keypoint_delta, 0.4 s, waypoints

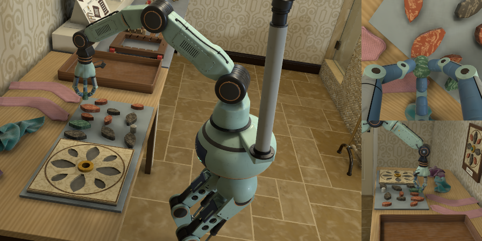R -328 817 1457, -1 100 0, 21 0 -98, 22, tips 0 -19 146, 16 9 146, -16 9 145. Base. Camera 921, 6 53 85, 99 -12 0

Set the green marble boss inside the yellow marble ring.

R535499341503500484497500513t500511495i485492492m514492492 B500500500
